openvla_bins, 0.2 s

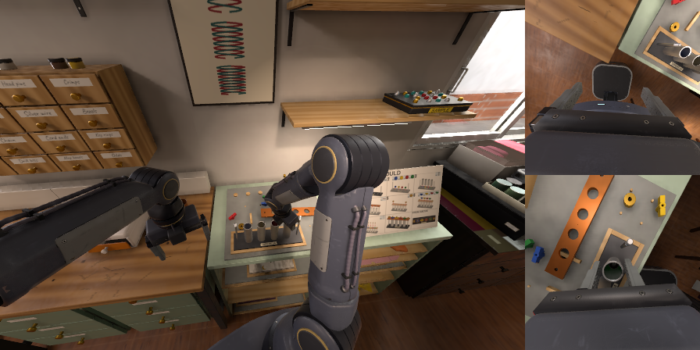R 109 204 746, 27 60 75, 60 50 -62, 43. L -214 194 493, 0 78 63, 88 -30 37, 110. Base. Camera 738, 0 -77 -63

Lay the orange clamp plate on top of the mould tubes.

129 106 112 126 130 132 99 128 128 128 128 128 128 255 128 128 128
